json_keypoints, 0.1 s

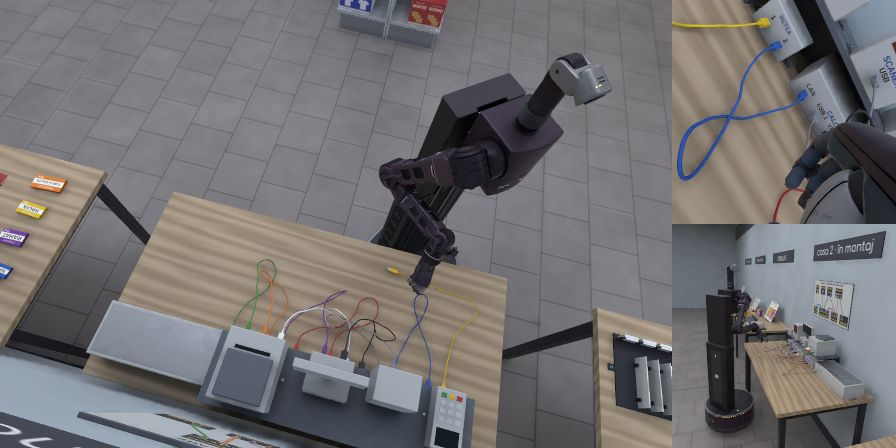R 208 -286 908, -17 -25 -95, 82 -57 0, 17, tips 14 19 90, 14 60 92, 6 37 63, -8 34 55, -18 33 50. Base. Camera 426 -771 2210, -36 23 -90, 43 90 6
{"arm": {"points": [227.9, -256.2, 1022.6, 192.4, -275.2, 908.0, 222.7, -296.3, 908.1], "thumb": [14.0, 18.9, 90.3], "index": [13.8, 60.3, 91.7], "middle": [5.7, 36.6, 62.6], "ring": [-8.4, 33.9, 55.5], "little": [-18.4, 33.2, 50.1]}, "base": [0.0, 0.0, 0.000]}

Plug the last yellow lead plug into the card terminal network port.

{"arm": {"points": [179.7, -259.6, 1007.8, 145.1, -268.6, 891.7, 172.1, -294.6, 891.7], "thumb": [13.3, 18.2, 90.1], "middle": [5.7, 36.6, 61.8], "ring": [-8.4, 33.8, 55.5], "little": [-18.2, 33.2, 50.2]}, "base": [0.1, 0.0, 0.000]}
